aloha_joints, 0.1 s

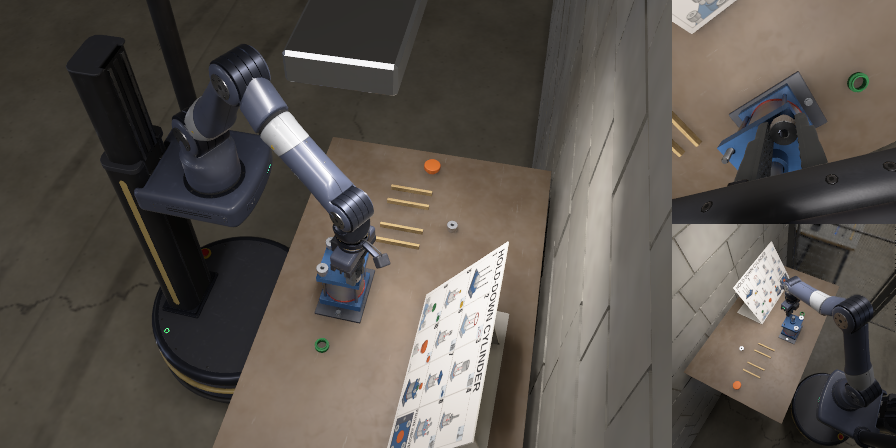R joints 30 43 69 1 68 164, 516 -266 143, 0 1 -100, -25 -97 -1, 25. Torso joints 532. Base. Camera 755 -1036 1345, -21 58 -78, 96 27 -5
[0.532, 0.754, 1.207, 0.011, 1.180, 2.860, 0.23, 0.532, 0.000, 0.000, 0.000]

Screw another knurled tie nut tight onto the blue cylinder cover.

[0.532, 0.752, 1.204, 0.011, 1.186, 2.879, 0.18, 0.532, 0.000, 0.000, 0.000]
